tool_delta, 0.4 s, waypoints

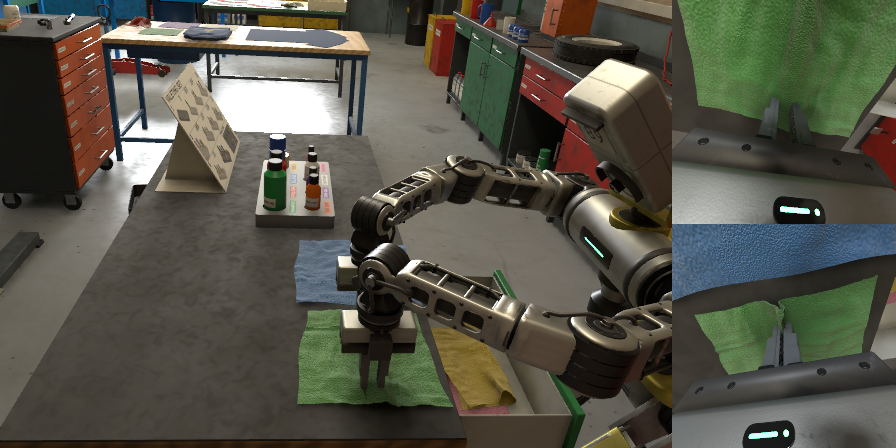R 88 638 853, 0 100 -9, 100 1 6, 2. L 93 630 685, 0 100 0, 100 0 6, 16. Base. Camera 1474, 3 46 89, 100 -6 0

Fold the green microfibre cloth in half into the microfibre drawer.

R501501503499500500501 L500500500499500499545 B500500500
